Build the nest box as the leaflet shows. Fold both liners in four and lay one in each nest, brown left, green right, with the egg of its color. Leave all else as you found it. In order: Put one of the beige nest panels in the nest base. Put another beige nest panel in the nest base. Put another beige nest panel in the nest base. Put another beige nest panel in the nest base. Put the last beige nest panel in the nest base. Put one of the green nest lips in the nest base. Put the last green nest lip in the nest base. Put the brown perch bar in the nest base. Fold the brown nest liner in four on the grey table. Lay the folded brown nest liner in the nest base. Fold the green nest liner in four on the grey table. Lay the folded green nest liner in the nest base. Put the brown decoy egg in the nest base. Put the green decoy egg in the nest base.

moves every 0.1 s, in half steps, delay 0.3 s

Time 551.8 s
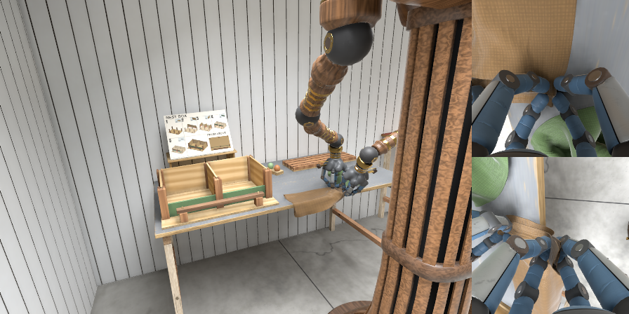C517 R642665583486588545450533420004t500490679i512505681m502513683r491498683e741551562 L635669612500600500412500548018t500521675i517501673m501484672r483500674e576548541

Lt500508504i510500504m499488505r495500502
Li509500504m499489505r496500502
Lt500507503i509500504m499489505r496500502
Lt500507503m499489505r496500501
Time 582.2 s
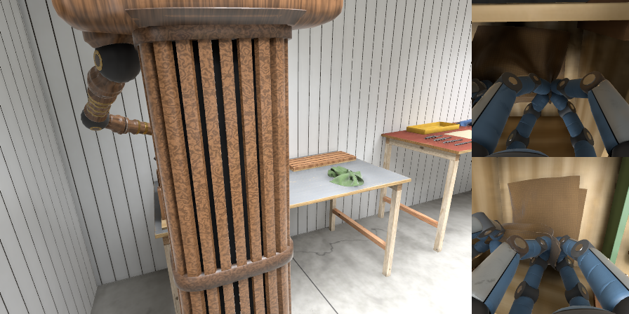C517 R414641579507594534456534417003t500490679i512505681m501513683r491498683e501536586 L407641606500600500412500547009t500514674i513500673m501486674r491503672e347534528

R521514504502500490500 L519516505
R521514504501500491500 L521516504
R521514504501500491500 L521514504e523504514
R521514504501502491500 L521514504
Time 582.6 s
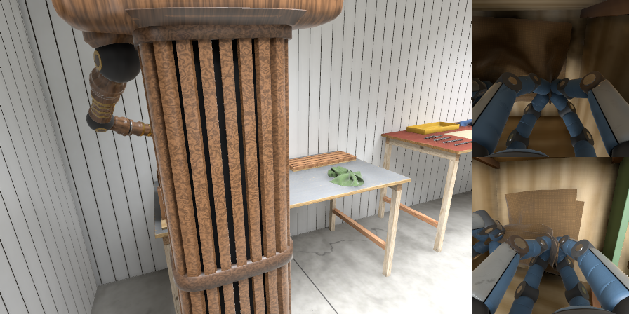C517 R419645580514593535458538417003t500490679i512505681m501513683r491498683e500537585 L411645607500600500412500547009t500514674i513500673m501486674r491503672e351536530

R520514502501502491500 L519514505
R520516502502500490500 L519516505
R519514503502500490500 L519514503
R516512502501500493500 L516512502
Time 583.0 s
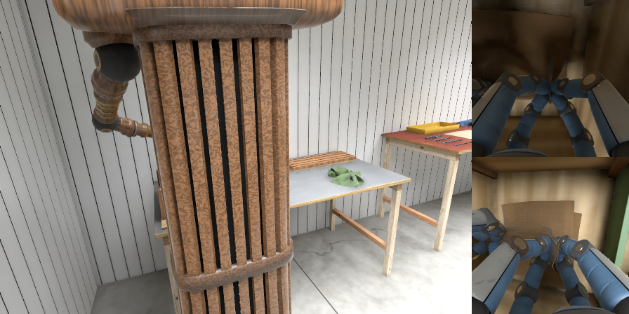C517 R424649581521591535461541418003t500490679i512505681m501513683r491498683e498538584 L415649608500600500412500547009t500514674i513500673m501486674r491503672e356538533

R514510503500500494500 L514510503
R513510501500500494500 L512510503
R513510499501502493500 L510510502
R511510500501502493500 L509510501
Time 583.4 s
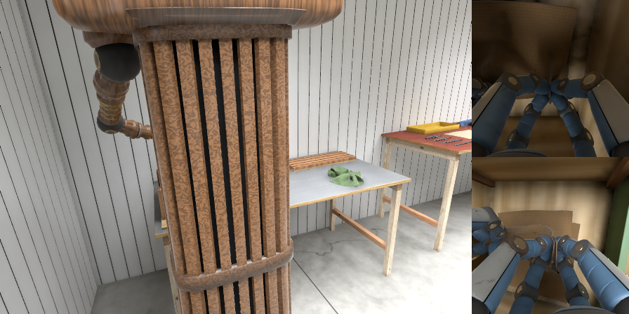C517 R427651582526589536463544418003t500490679i512505681m501513683r491498683e497539583 L419652609500600500412500547009t500514674i513500673m501486674r491503672e359539534

R511510500500500494500 L512510502
R511510500500500494500 L512510502
R513510501501502493500 L512510502
R513508501 L510508502
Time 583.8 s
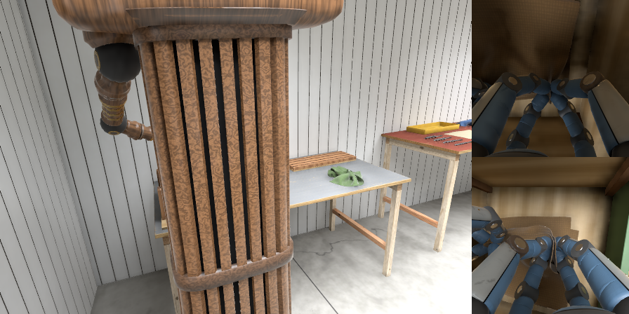C517 R429654583531588537466546418003t500490679i512505681m501513683r491498683e495541581 L421655610500600500412500547009t500514674i513500673m501486674r491503672e363541535

R512508502500500496500 L510508502
R512510502501500493500 L510510504
R511510500501500493500 L510510504
R510508498500500494500e487500495 L509508501
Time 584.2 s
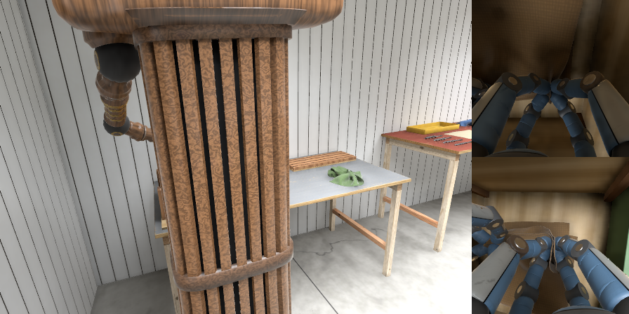C517 R432656584534586537467548419003t500490679i512505681m501513683r491498683e494542580 L423657610500600500412500547009t500514674i513500673m501486674r491503672e365542535

R508506499 L506504500
R506502498499502498500 L504502500
R504500498
L502500499
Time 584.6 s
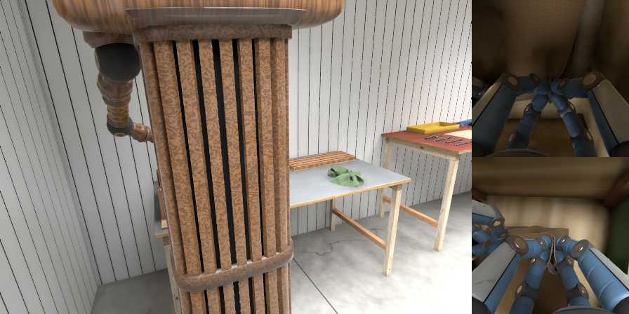C517 R434659584539584537469550419003t500490679i512505681m501513683r491498683e492543579 L425659611500600500412500547009t500514674i513500673m501486674r491503672e368544536

hold
L502498499
R503498497
hold
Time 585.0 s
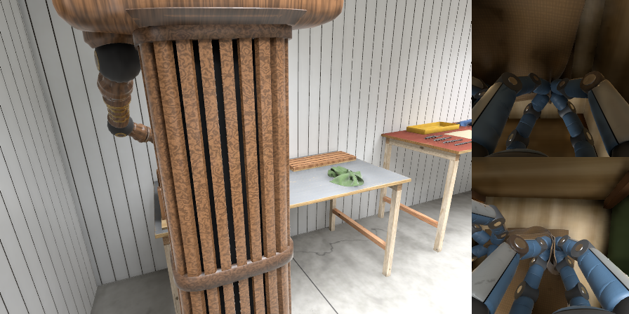C517 R434659585539584537469550419003t500490679i512505681m501513683r491498683e492543579 L425660611500600500412500547009t500514674i513500673m501486674r491503672e368544536

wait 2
R503500497 L502500499
R506502498 L504502500
R506502498 L504504500
R506502498 L504504500
R508504499 L505504502
R508504499 L505506502
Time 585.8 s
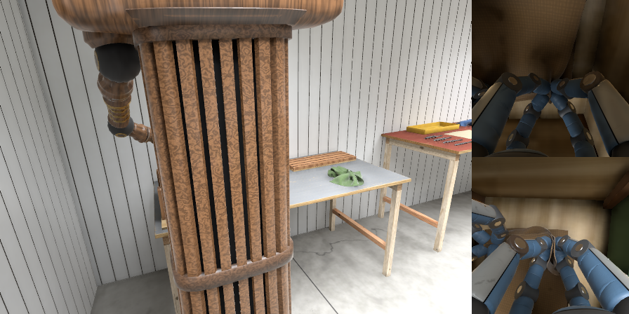C517 R434659584539584537469550419003t500490679i512505681m501513683r491498683e492543579 L426660611500600500412500547009t500514674i513500673m501486674r491503672e369544536

R507502497 L504504500
R506502498 L502504499
L502502499
R503500497
